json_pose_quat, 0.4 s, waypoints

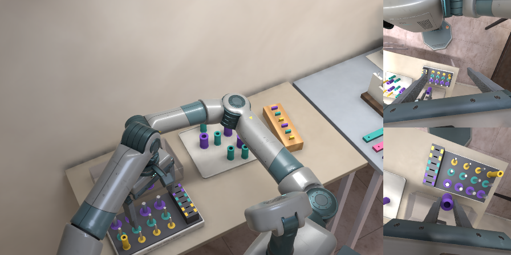R 637 -73 165, -1 0 -100, 21 98 -1, 37. L 369 134 488, 0 0 -100, 0 100 0, 128. Base. Camera -198 573 1550, 46 -49 -74, -76 -65 -4
{"right": {"position": [0.637, -0.073, 0.165], "rotation": [0.004, -0.107, -0.994, 0.002], "gripper": 0.037}, "left": {"position": [0.369, 0.134, 0.488], "rotation": [0.001, -0.001, 1.000, -0.001], "gripper": 0.128}, "base": [0.000, 0.000, 0.000]}

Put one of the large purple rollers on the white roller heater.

{"right": {"position": [0.653, 0.093, 0.154], "rotation": [0.001, -0.106, -0.994, 0.000], "gripper": 0.027}, "left": {"position": [0.369, 0.135, 0.488]}}
